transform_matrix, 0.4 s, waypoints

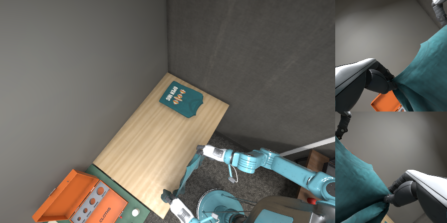R 518 -140 551, 46 6 -88, 88 12 47, 0, tips 16 39 125, 22 50 125, 4 48 126. L 520 106 552, 46 -7 -88, -88 13 -47, 0, tips 15 -42 124, 22 -52 126, 4 -49 125. Base. Camera 546 74 1385, 25 -34 -91, -83 -55 -2
right matrix: -0.134 0.876 0.464 0.518 0.991 0.119 0.062 -0.140 -0.001 0.468 -0.884 0.551; gripper: 0.000; thumb: 0.016 0.039 0.125; index: 0.022 0.050 0.125; middle: 0.004 0.048 0.126
left matrix: -0.145 -0.876 0.461 0.520 -0.989 0.127 -0.069 0.106 0.002 -0.466 -0.885 0.552; gripper: 0.000; thumb: 0.015 -0.042 0.124; index: 0.022 -0.052 0.126; middle: 0.004 -0.049 0.125
base: 0.000 0.000 0.000

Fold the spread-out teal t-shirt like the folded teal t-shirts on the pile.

right matrix: -0.134 0.876 0.464 0.518 0.991 0.119 0.061 -0.140 -0.002 0.468 -0.884 0.552; thumb: 0.021 0.081 0.100; index: 0.017 0.022 0.109; middle: 0.006 0.033 0.116
left matrix: -0.145 -0.876 0.460 0.519 -0.990 0.127 -0.070 0.106 0.003 -0.466 -0.885 0.552; thumb: 0.021 -0.083 0.099; index: 0.018 -0.022 0.109; middle: 0.005 -0.035 0.117
base: 0.000 -0.002 0.000
